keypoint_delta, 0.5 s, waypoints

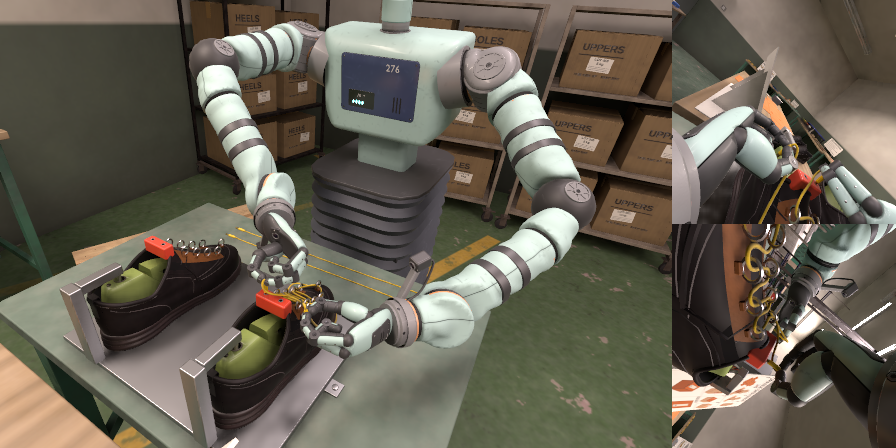R -76 319 386, -41 14 -90, 90 -8 -42, 0, tips 14 32 91, 16 44 92, 6 36 62. L -21 335 348, -96 -10 28, 28 0 96, 0, tips 15 -31 90, 16 -44 92, 6 -38 53. Base. Camera 491, 3 50 86, 100 -6 0

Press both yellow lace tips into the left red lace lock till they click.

R500500500500502501500502501t502511493i503488492m500500495 L500500499501501505498501496t501488494i503513490m500500501 B500500500
